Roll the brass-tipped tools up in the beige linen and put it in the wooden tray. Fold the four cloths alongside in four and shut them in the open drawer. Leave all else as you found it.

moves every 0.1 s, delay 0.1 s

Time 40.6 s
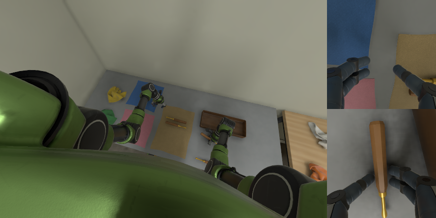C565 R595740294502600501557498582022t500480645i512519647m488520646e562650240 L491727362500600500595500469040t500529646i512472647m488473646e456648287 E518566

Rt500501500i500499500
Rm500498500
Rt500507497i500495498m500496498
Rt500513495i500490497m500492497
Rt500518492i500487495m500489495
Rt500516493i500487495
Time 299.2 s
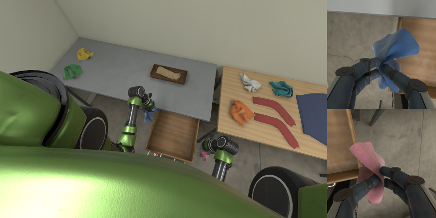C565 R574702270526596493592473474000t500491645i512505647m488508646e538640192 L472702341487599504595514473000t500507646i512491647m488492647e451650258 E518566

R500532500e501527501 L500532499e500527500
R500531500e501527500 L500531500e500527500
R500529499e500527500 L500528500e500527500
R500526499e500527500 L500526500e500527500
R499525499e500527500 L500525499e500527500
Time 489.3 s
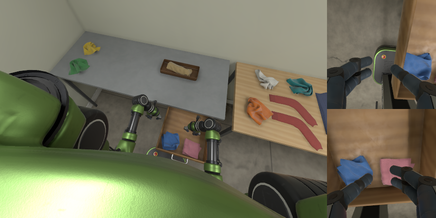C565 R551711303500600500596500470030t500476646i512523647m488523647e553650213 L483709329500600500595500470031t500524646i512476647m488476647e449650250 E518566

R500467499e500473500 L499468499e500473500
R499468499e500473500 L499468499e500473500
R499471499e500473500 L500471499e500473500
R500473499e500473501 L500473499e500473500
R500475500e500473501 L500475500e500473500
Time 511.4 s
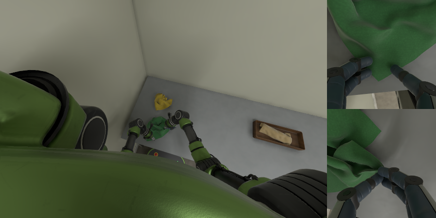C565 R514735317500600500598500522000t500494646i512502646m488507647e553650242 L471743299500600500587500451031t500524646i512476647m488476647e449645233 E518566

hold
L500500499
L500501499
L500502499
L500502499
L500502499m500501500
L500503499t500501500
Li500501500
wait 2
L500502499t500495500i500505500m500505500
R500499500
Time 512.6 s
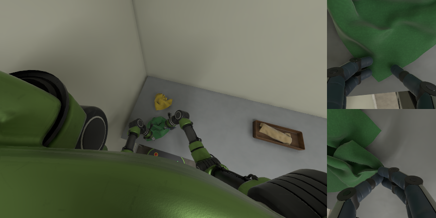C565 R514735317500600500598500522000t500494646i512502646m488507647e553650242 L471743300500600500587500451031t500525645i512477646m488477646e449645233 E518566

hold
L500501499t500495500i500504500m500504500
Li500504500m500504500
Lt500496500i500504500m500504500
L500502499t500496500i500504500m500504500
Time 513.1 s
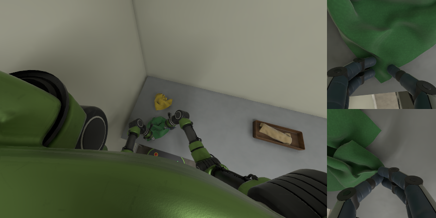C565 R513734317500600500598500522000t500494646i512502646m488507647e553650242 L471743300500600500587500451017t500517645i512483646m488483646e449645233 E518566

Lt500496500i500504500m500504500
Lt500496500i500504500m500504500
Lt500496501i500504501m500504501
Lt500496501i500504501m500504501
Lt500496500i500504500m500504500
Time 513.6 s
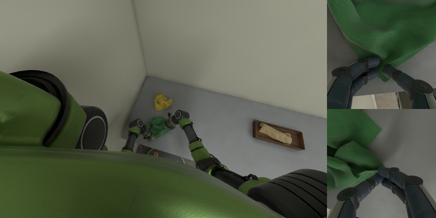C565 R513734317500600500598500522000t500494646i512502646m488507647e553650242 L471743300500600500587499451005t500511645i512489647m488489646e449645233 E518566

Lt500495500i500505500m500505500
Lt500495500i500505500m500505500
L500501499t500496500i500505500m500505500
Lt500495500i500505500m500505500
Li500505500m500506500
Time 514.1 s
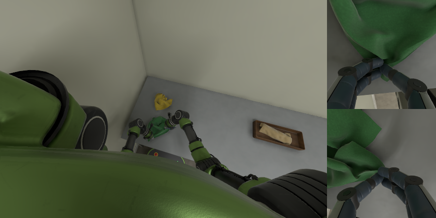C565 R513734317500600500598500522000t500494646i512502646m488507647e553650242 L471743300500600500587500451000t500506646i512495647m488494647e449645233 E518566

Lt500497499i500502499m500503499
Lt500493496i500506497m500507497
Lt500489495i500508496m500509496
hold
Li500508497
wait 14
L500498499
L501496499500501500500
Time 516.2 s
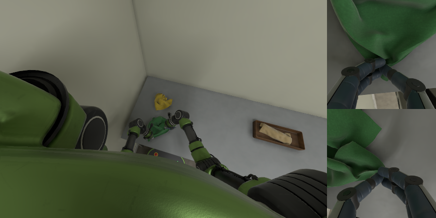C565 R513734317500600500598500522000t500494646i512502646m488507647e553650242 L471743300500600500587500451000t500505646i512498647m488494648e449645233 E518566

L502492499500502500500
L503489500
L503487500500502500500m500509496
L503486501501502500500
L503488500
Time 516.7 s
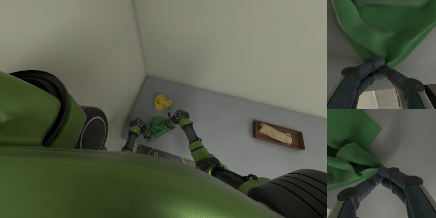C565 R513734317500600500598500522000t500495646i512502646m488507647e553650242 L472739300500600500586500449000t500504646i512498647m488497647e448645232 E518566

L502490500
L501494500500501500500
Lt500502500i500498500m500499500
hold
hold
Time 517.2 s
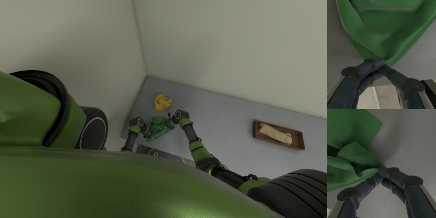C565 R513734317500600500598500522000t500495646i512503646m488507647e553650242 L473736300500600500585500448000t500505646i512496647m488496647e447645231 E518566

Lt500499499i500500499
Li500501499m500501499
Lt500498499
Li500502499m500502499
Lt500498499
hold
hold
Lt500498499m500502499
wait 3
L500500500500499500500t500499500i500501500m500501500
L500501500500498500500t500509501i500491501m500491501
L500503501500496500500t500521501i500480501m500480501
L500504502500495500500t500526500i500475500m500475500
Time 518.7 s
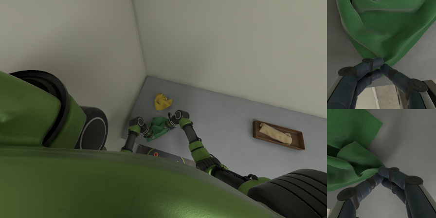C565 R513734317500600500598500522000t500495646i512502646m488507647e553650242 L473736300500600500586500449000t500509646i512492647m488492647e447645232 E518566

L500504502500495500500i500480499
L500503502500496500500m500489499
Li500495500
hold
hold
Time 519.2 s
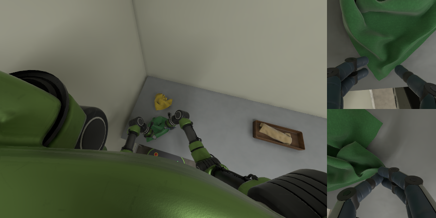C565 R513734317500600500598500522000t500495646i512503646m488507647e553650242 L473738301500600500589500454046t500532645i512469647m488470646e448645232 E518566

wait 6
L501502499500501500500
L501505499500503500500
L501508499500506500500
L502510500500508500500
L502510499500508500500
L501509499501507500500
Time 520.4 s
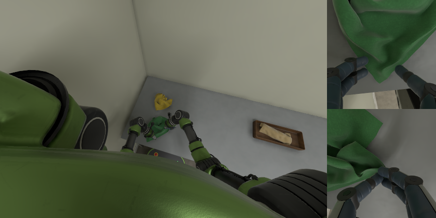C565 R513734317500600500598500522000t500495646i512502646m488507647e553650242 L473741301500600500585500448046t500532645i512469647m488469646e447646235 E518566

hold
hold
L500500500500501500500
hold
hold
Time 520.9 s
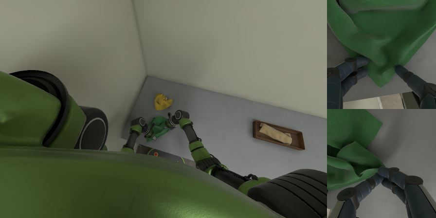C565 R513734317500600500598500522000t500495646i512503646m488507647e553650242 L473743301500600500583500444046t500532645i512469647m488469646e447646236 E518566

hold
L500500499
L500502498
L500503499
L501504499
L500504499
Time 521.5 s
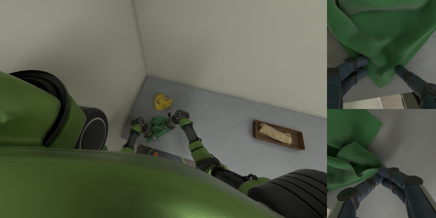C565 R513734317500600500598500522000t500495646i512502646m488507647e553650242 L473743301500600500582500443046t500532645i512469647m488469646e447646236 E518566

hold
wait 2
Lt500498500i500502500m500501500
L500503499t500496500i500505500m500504500
hold
L500502498t500496500
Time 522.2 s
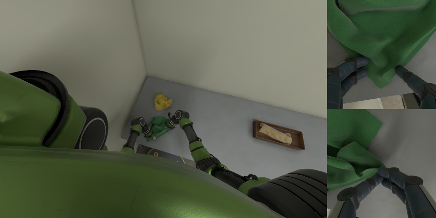C565 R513734317500600500598500522000t500495646i512502646m488507647e553650242 L473743302500600500582500443044t500531645i512470646m488470646e447646237 E518566

Lt500496500i500504500m500504500
L500503498t500496500i500504500
Lt500496500i500504500m500504500
Lt500496501i500504501m500504501
Lt500496501i500504501
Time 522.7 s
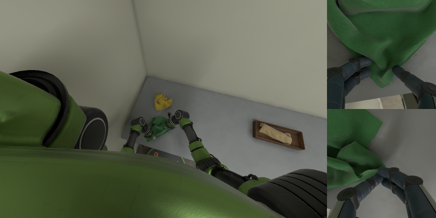C565 R513734317500600500598500522000t500495646i512502646m488507647e553650242 L473743302500600500582500443033t500526645i512476646m488476646e447646237 E518566

L500502499t500496500i500504500m500504500
Lt500495500i500505500m500505500
Lt500495500i500505500m500505500
Lt500495500i500505500m500504500
L499503498t500495500i500505500m500504500
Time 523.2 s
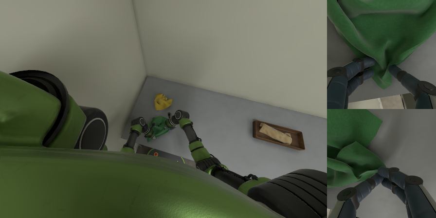C565 R513734317500600500598500522000t500495646i512502646m488507647e553650242 L473743302500600500582500443022t500520645i512482646m488481646e447646237 E518566

Lt500496500i500505500m500504500
Lt500496500i500504500m500504500
Lt500496500i500504500m500504500
L500503499t500496500i500504500m500504500
Lt500496501i500504501m500504501
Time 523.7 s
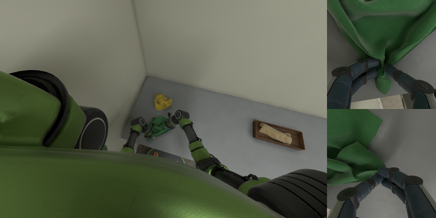C565 R513734317500600500598500522000t500494646i512502646m488507647e553650242 L473743302500600500582500443009t500514645i512488646m488487646e447646237 E518566

Li500504501m500504501
Lt500496500i500504500m500504500
Lt500495500i500505500m500505500
Lt500495500i500505500m500505500
Lt500501500i500505500m500505500
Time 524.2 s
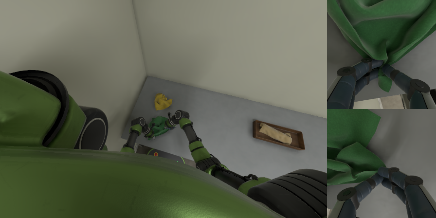C565 R513734317500600500598500522000t500494646i512502646m488507647e553650243 L473743302500600500582500443000t500509645i512494647m488491647e447646237 E518566

L499503498i500502500m500506500
Li500501499m500507499
L500503498t500497499i500502499m500502499
Lt500494498i500505498m500502498
Lt500490496i500507497m500504497
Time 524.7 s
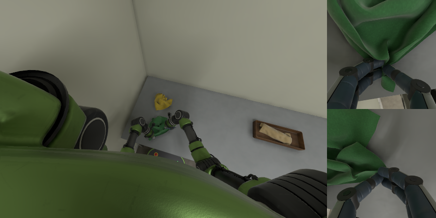C565 R513734317500600500598500522000t500494646i512502646m488507647e553650242 L473743302500600500582500443000t500510646i512496647m488496647e447646236 E518566

Li500508497m500506497
hold
hold
hold
L500503498
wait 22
R501499499 L500501499
R502497498500501500500 L501498499
R505495496 L502492500500501501500
R507492495500502500500 L504486500500502500500
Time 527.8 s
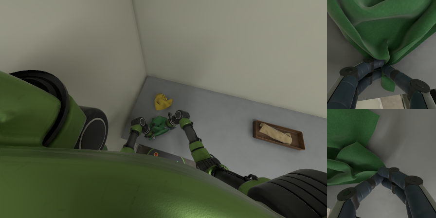C565 R514734317500600500598500521000t500494646i512502646m488507647e553650242 L474743302500600500582500443000t500509645i512496647m488496646e447646236 E518566

R510489494500502500500 L506479501500502500500
R512487493500503500500 L507475501500503500500
R514485492500503500500 L508473502500503500500
R514484493500503500500 L509473503500503500500
R514483493501503499500 L510474503501503500500
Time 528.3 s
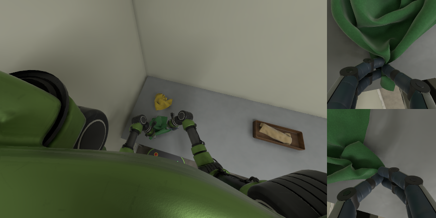C565 R518729314500600500598500518000t500494646i512502646m488507647e555650237 L476734303500600500580500440000t500509645i512496647m488496646e445646235 E518566

R515482493502504499500 L511474503502503500500
R515480492503504499500 L511475503502503499500
R516479492503504499500 L512475503503504499500
R516478492504504499500 L513475503503504499500
R516477492504504499500 L513476504503503499500
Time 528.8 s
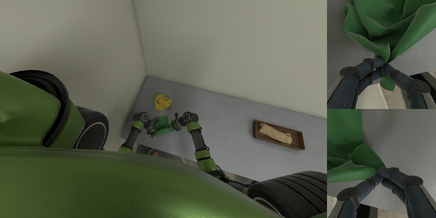C565 R525721312501600503599499512000t500494646i512502646m488507647e557651229 L481723304500600503577502437000t500509645i512496647m488496646e442645234 E518566

R516478492503504499500 L513477504503503499500
R516477493503503499500 L513478504503503499500
R516477493503503499500 L514478504504504499500
R516477493503503499500 L514478504
R516477493503504499500 L514478504503503499500
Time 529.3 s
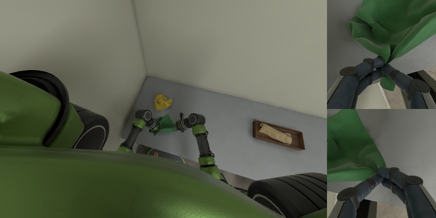C565 R531712309502600508600497507000t500495646i512503646m488507647e558650221 L486714306502600508574504433000t500509645i512496647m488496646e439645235 E518566

R516478493503504499500 L514478504503503499500
R516478493503504499500 L514478503504504499500
R516478494503504499500 L514478503
R516478494504503499500 L515478503503503499500
R517478494504503499500 L515477503503503499500
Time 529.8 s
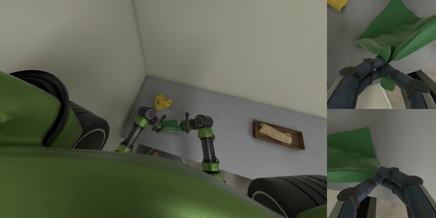C565 R538702306504599513600496501000t500495646i512503646m488507647e557649214 L492704308503599512571506430000t500509645i512496647m488496646e437646237 E518566

R517478493504503499500 L516477503504503499500
R517478493504503499500 L516477503504502499500
R517479493504502499500 L517478503504502499500
R517479494505502498500 L517477503504502499500
R517479494505502498500 L517478502504503499500
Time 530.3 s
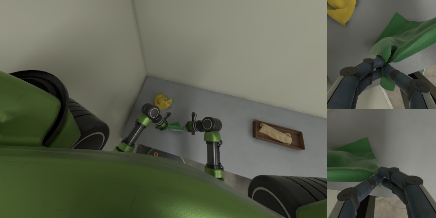C565 R546692304505598519600495497000t500495646i512503646m488506647e555648207 L500694310505598518568510428000t500509645i512496647m488496646e436647242 E518566

R517479493505502499500 L517478503504503499500
R517479494504502499500 L517478502504502500500
R517479493504502499500 L517478502504502500500
R517479494504502499500 L518478502504502499500
R517479494505502499500 L518478503503502499500
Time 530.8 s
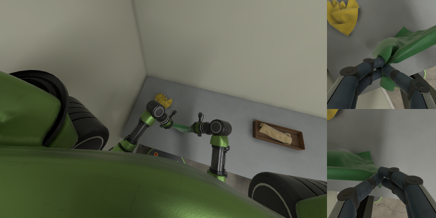C565 R553683302507596526600494494000t500495646i512503646m488506647e551646203 L507685311506597524566514426000t500509645i512496647m488496646e437648248 E518566

R517480494504503499500 L518479502503502499500
R517481493504503498500 L518479502503502499500
R516482494504502498500 L517481501504502499500
R514484495504502499500 L515483502503502499500
R510487496 L511487501502502500500
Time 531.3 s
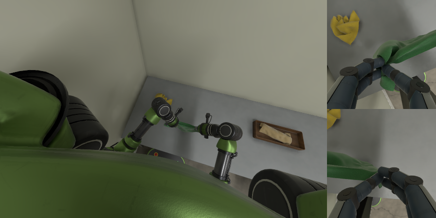C565 R560676300510595531599493490000t500495646i512503646m488506647e548646201 L514677312508596528564516425000t500509645i512496647m488496646e440649253 E518566

R507491497 L508491501
L504495500501501500500
R502498499500500499500
hold
hold
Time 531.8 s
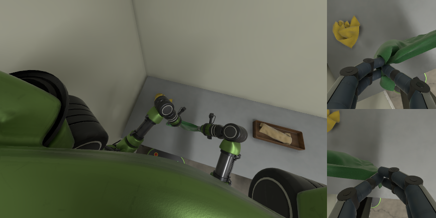C565 R562673299510594532599493489000t500495646i512503646m488506647e546646201 L517674313509595529563517424000t500509645i512496647m488496646e442650256 E518566

hold
hold
hold
hold
hold
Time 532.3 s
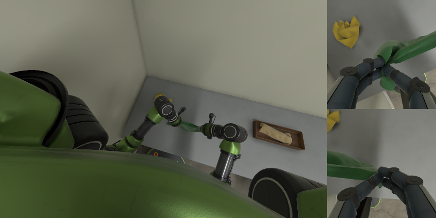C565 R562673299510594532599493489000t500495646i512503646m488506647e546646201 L517674313509595529563517424000t500509645i512496647m488496646e442650256 E518566

hold
hold
hold
hold
hold
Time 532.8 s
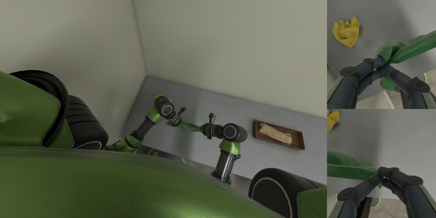C565 R562673299510594532599493489000t500495646i512503646m488506647e546646201 L517674313509595529563517424000t500509645i512496647m488496646e442650256 E518566

hold
hold
hold
hold
hold
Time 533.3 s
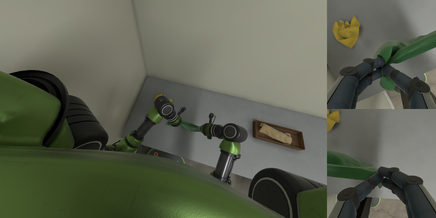C565 R562673299510594532599493489000t500495646i512503646m488506647e546646201 L517674313509595529563517424000t500509645i512496647m488496646e442650256 E518566

hold
R501500498 L502499498
R504500496501500499500 L504499497
R508500493501501497500 L509499494
R512499490501501496500 L513499491
R517499488501501495500 L518498489499500500500
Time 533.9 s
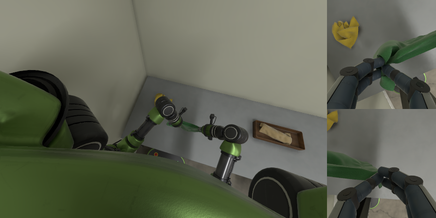C565 R564673298512594533599491489000t500495646i512503646m488506647e545645201 L519674311509595529563517424000t500509645i512496647m488496646e442650256 E518566

R520500487501501493500 L521498488
R522501488501501492500 L523499489498499500500
R523501489500501491500 L524499489
R524501490500501491500 L525500491498500500500
R523503492500501491500 L524503493498501501500
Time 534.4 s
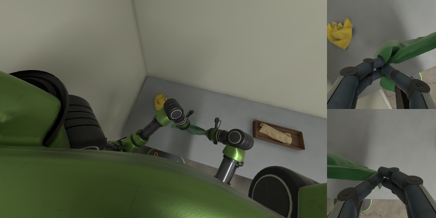C565 R573674293522592534597481487000t500495646i512503646m488506647e540644198 L528674307508596528563516424000t500509645i512496647m488496646e445650261 E518566

R520507497499501492500 L521509498498501501500
R517511502498501494500 L517515502497501501500
R513513508497500497500 L513519507
R511515511497500498500 L510520511497502501500
R508515515496500500500 L508519515
